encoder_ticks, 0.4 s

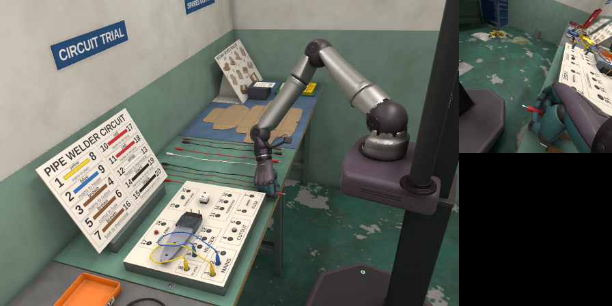R joints 33 68 41 101 -10 49 -91, 378 88 776, -33 -7 -94, -22 97 0, 0, tips 18 35 106, 19 55 107, 7 43 69, -10 40 61, -21 39 55. Torso joints 684. Base. Camera -59 1083 1591, 46 -73 -50, -86 -50 -7
2421,2820,2516,3199,1934,2609,1008,0,18,35,106,19,55,107,7,43,69,-10,40,61,-21,39,55,684,0,0,2048

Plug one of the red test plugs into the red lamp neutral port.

2432,2788,2533,3214,1945,2625,1016,0,18,37,105,19,52,106,7,44,65,-10,40,59,-21,40,53,684,0,0,2048
